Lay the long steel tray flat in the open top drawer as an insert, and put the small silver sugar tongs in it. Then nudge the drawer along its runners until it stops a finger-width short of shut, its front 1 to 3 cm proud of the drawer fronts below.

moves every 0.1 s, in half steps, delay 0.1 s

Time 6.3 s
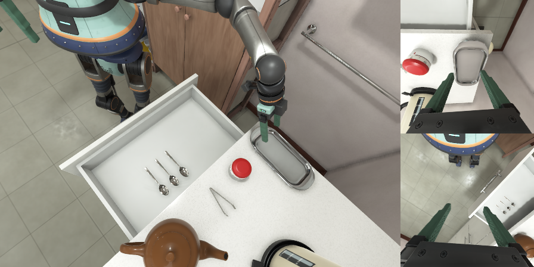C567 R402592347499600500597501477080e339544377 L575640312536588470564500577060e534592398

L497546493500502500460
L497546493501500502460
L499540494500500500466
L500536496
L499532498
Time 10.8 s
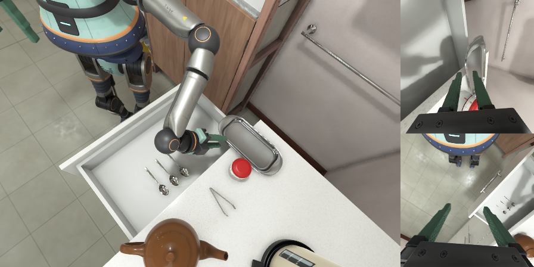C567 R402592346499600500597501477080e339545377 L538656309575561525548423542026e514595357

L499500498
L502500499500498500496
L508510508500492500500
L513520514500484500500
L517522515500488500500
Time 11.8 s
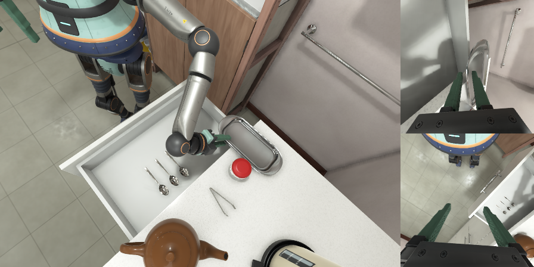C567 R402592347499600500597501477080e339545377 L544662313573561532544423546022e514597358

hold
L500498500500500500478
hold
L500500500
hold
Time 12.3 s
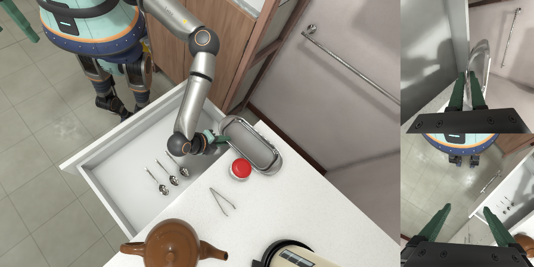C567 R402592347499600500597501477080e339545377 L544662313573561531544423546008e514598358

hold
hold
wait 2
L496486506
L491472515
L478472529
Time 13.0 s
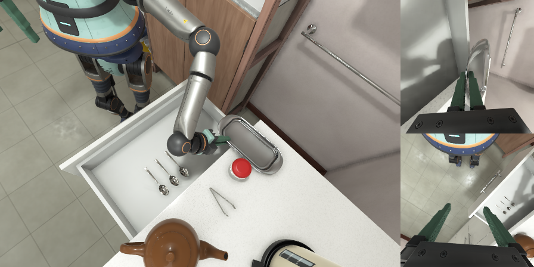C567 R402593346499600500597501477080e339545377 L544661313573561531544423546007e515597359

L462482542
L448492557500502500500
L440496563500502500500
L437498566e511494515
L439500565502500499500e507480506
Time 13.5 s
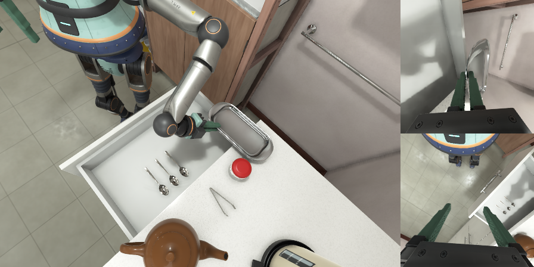C567 R402592347499600501597501477080e339545377 L532657326573561530545424546007e521595366

L453502553e502478499
L467500536500500500500e502484499
L482498519e498490496
hold
hold
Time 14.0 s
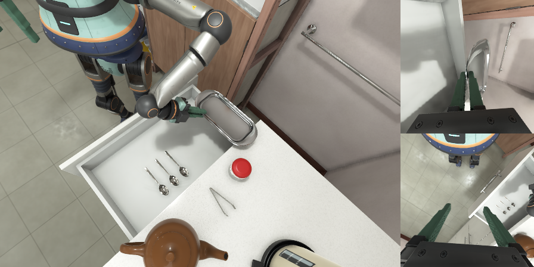C567 R402592347499600500597501477080e339544377 L521657337573562529546424546007e521591367

hold
hold
L476502499500502500500
L450504500e478496468
L423504498501504502500e464494452
L407508496499504503500e452496444
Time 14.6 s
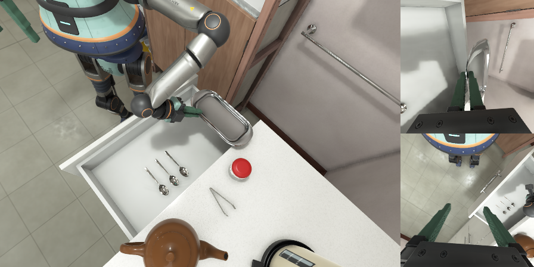C567 R402592347499600500597501477080e339544377 L515658337573562529546424545007e519590363

L419528498499504503500e447508447
L438552496
L467568494
L488578492
L507574486499500503500
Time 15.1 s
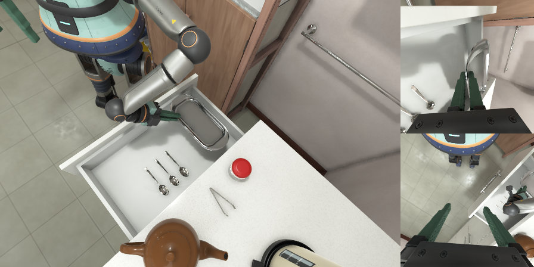C567 R402592347499600500597501477080e339544377 L497668336573563527549425544007e506594350

L518568475
L533548460497502503500
L544538451495502504500
L536542461492500506500
L522552475491500508500
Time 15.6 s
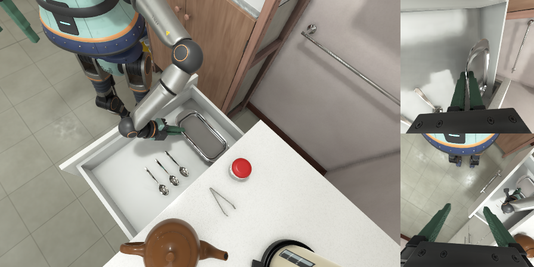C567 R402592346499600500597501477080e339544377 L503684328571566526551427545007e503600349

L511548489492500508500
L503538497495500504500
L500532500
L498526501
L500514500
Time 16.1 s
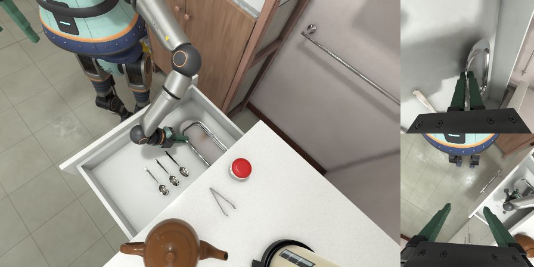C567 R402592347499600500597501477080e339544377 L507696324567571522555432549007e502605349

hold
L500502500
hold
L500502500500500500510
L501502502
L501500502
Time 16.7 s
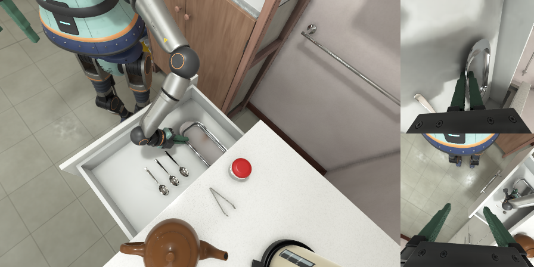C567 R402592347499600500597501477080e339544377 L507698324568570522555432549008e501606349

L493502494
L489500489499500503500
L481494482
L478486479
L479464481
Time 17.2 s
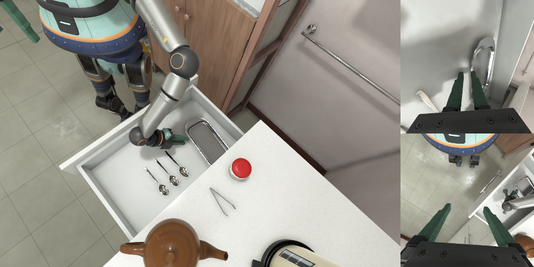C567 R402593347499600500597501477080e339544377 L505696323567571522555432549017e500606348

L481440482498500501503
L486418478496500502500
L493410473491498504500
L502412458481496510500
L510418446472496516500
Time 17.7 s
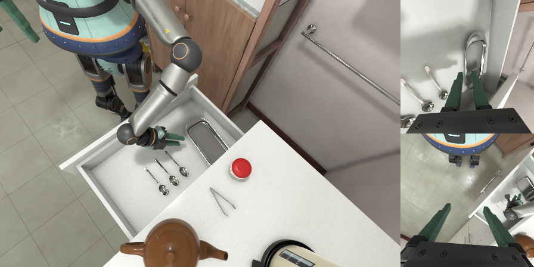C567 R402592347499600500597501477080e339544377 L501679316566573519556436552020e503597348

L513420438467494519500
L514424435465494519500e536464533
L519428431465494519500e534470533
L527432426464494517500e529476531
L541448422467496514500
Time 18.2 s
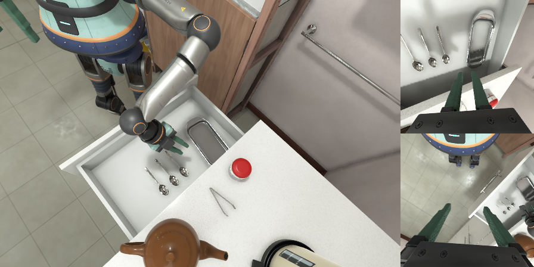C567 R402592347500600500597501477080e339544377 L504658300552586497562465571020e514587357

L553466419469498509500
L561484420473498503500
L567496422476498499500
L567502424478498499500
L566502424480500498500
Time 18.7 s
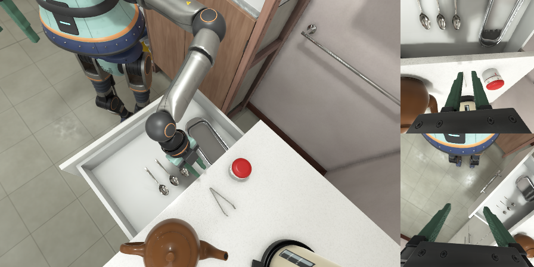C567 R402592347499600500597501477080e339544377 L520649279546585475561490579020e516586359

L552500439484500498500
L535500459488500498500
L517502480
L506502493
hold
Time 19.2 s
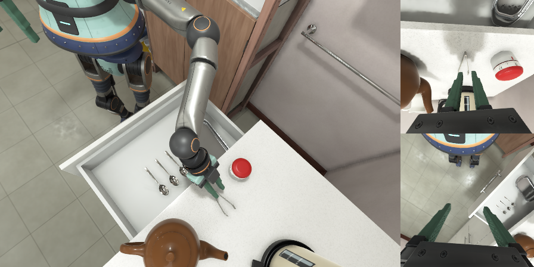C567 R402592347499600500597501477080e339544377 L532649265547581465560500580020e512588356

hold
hold
hold
L512510493
L524520485
L529526481497498499500
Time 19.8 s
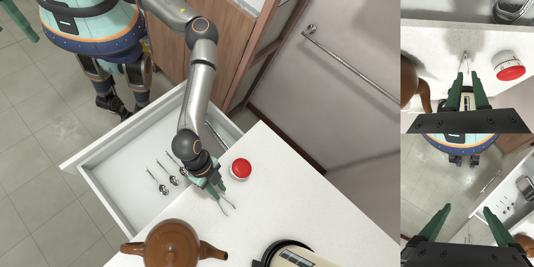C567 R402592347500600500597501477080e339544377 L534651264547581465560500580020e512589355

L531526480
L523522484
L515518489
L508520494
L505522496
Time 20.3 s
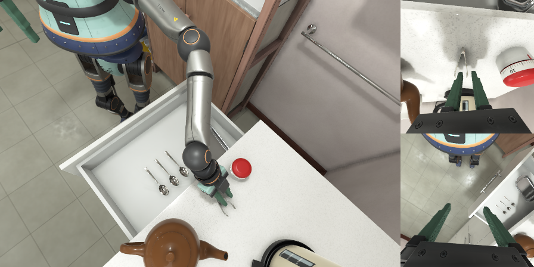C567 R402592347499600500597501477080e339544377 L540656260548580464559500580020e507593351

L505522496
L506520498
L502510499
hold
L500502500500500500495
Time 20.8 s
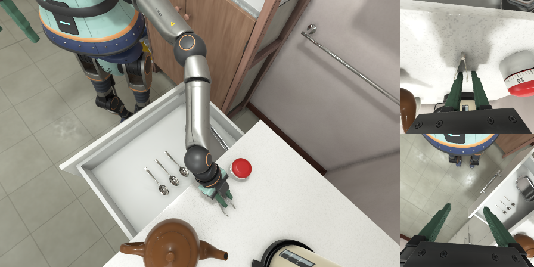C567 R402592347500600500597501477080e339544377 L541661259548580464560500580020e504596349

hold
L501502502502500499495
hold
L503502501500500500497
hold
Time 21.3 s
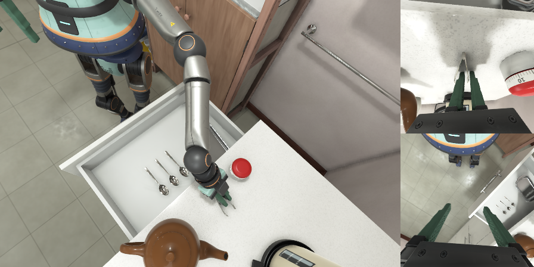C567 R402592347500600500597501477080e339544377 L541661259548580464560500580011e504596349

L503502503500498500497
hold
L503502501502500499500
hold
hold
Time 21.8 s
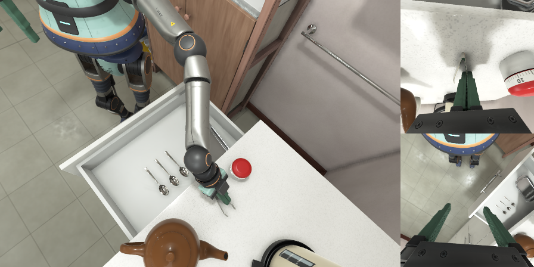C567 R402592347500600500597501477080e339544377 L541661259548580464560500580001e504596349

hold
L497486503
L492468506
L477454516
L462450529
L462458529
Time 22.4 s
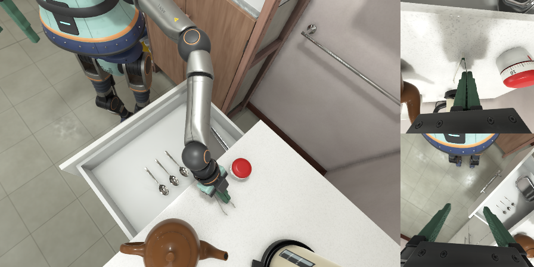C567 R402592346499600501597501477080e339544377 L539655261548580464560500580001e508592352

L471472523
L483486511500500500500
L494496502
hold
hold
L490502524501500502500
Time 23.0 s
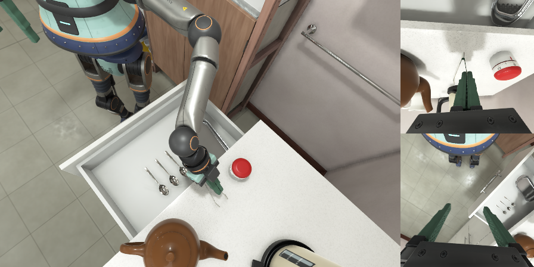C567 R402592347499600500597501477080e339544377 L532649266548580464560500580001e513588357

L482504551503502503500
L478502577503502503500
L473504594504502505500
L469506600505504507500
L468508605506504508500
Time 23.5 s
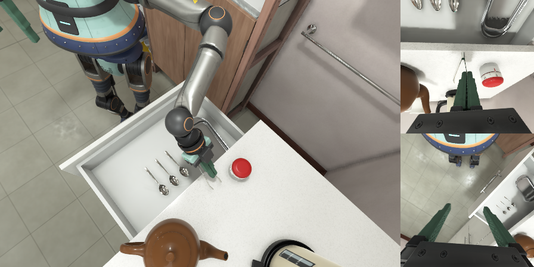C567 R402592347499600501597501477080e339544377 L527650281546582465561500579001e522588368

L469510607505504507500
L473516600505504507500
L486534599504504505500
L502550592503506503500
L518566577503506501500e513514571
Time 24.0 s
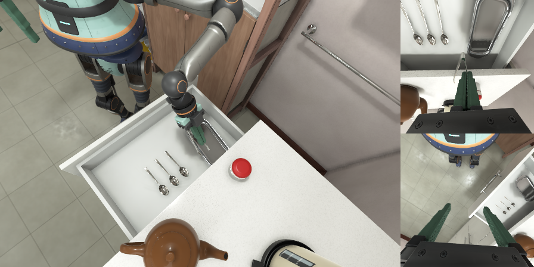C567 R402592347500600501597501477080e339544377 L520654309540585466564501577001e532591389

L530578561500508500500e507512562
L537586552499508498500e504510550
L538584543499506498500e503502532
L531582528497504497500e502490499
L525578513497504497500e498486470
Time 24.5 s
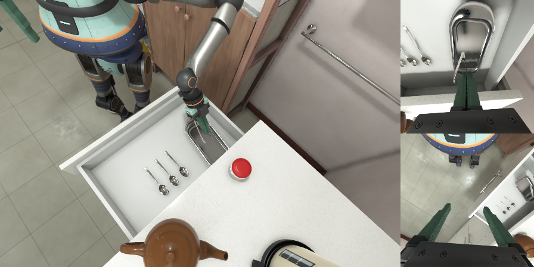C567 R402592347499600500597501477080e339544377 L528675325538585464569500572001e534593404

L518572501497502497500e496494450
L513564495497500497500e492502445
L507550495497500497500
L504534498
L503526501
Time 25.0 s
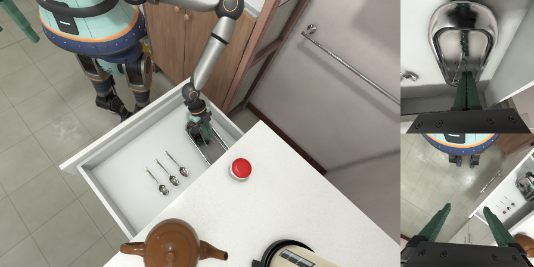C567 R402592347499600500597501477080e339544377 L532692326540582460570500571001e533592393

L500524500500500500516
L500516500
hold
hold
hold
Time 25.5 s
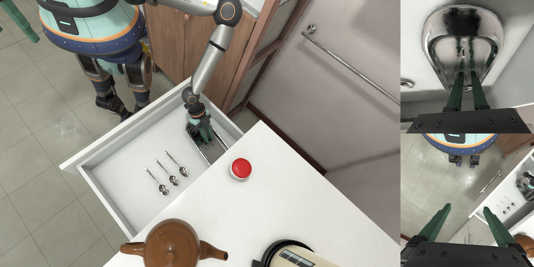C567 R402592346499600500597501477080e339544377 L533698326541582460570500571017e531594389

hold
hold
L500482500
L497464499501500502500
L484454498504502505500
L467450494510504509500
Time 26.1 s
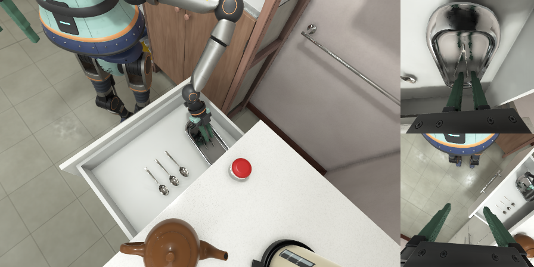C567 R402592347499600500597501477080e339544377 L532693326540583460570500571017e532593392

L449444491517506515500
L433440490521508519483
L421438494523508518500
L415442499520508517500
L408452504517508515500
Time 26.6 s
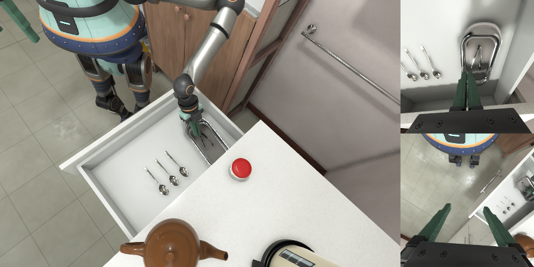C567 R402592347499600500597501477080e339544377 L515677324524593473575500566000e533591396

L405464512514506512500
L403472517510506509500
L405476521509506505500
L402478524508506503500
L404480524507506506500
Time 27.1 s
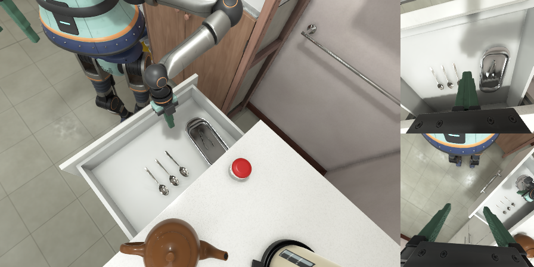C567 R402592347499600500597501477080e339544377 L488668328515597482579499561000e531591387

L405480523507508506500
L402480524507508506500
L400480525507506506500
L403484528506504504500
L407492537506504504500
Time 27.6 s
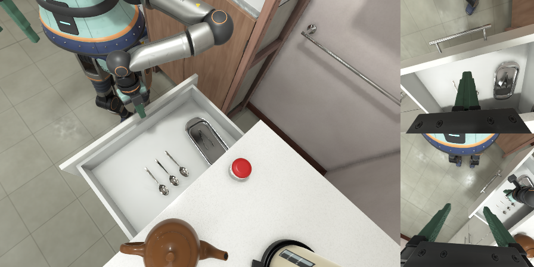C567 R402592347499600500597501477080e339544377 L462662334509599487583500556000e523592369

L413504546506502504500e448504435
L432528540503500503500
L453552528
L478572514
L496578502498502501500
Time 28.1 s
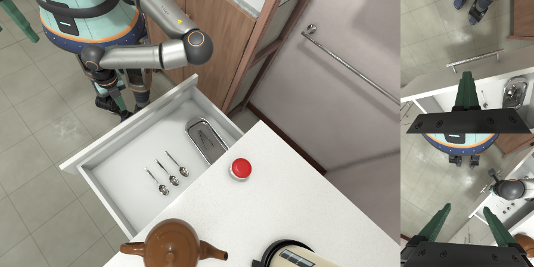C567 R402592347500600500597501477080e339545377 L443670344507599490583499555000e509596353

L505568496
L503550497497500499500
L501526497
hold
hold
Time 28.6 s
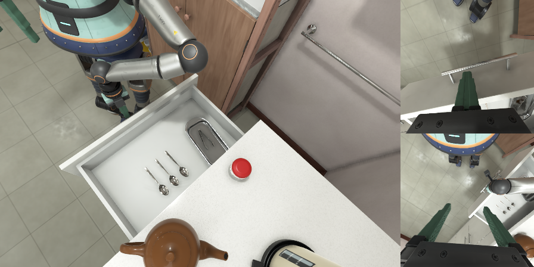C567 R402592347499600500597501477080e339545377 L443683343508599489583499555000e507603352

hold
hold
L500500500
L506500493
L515502485497500499500
L522502475
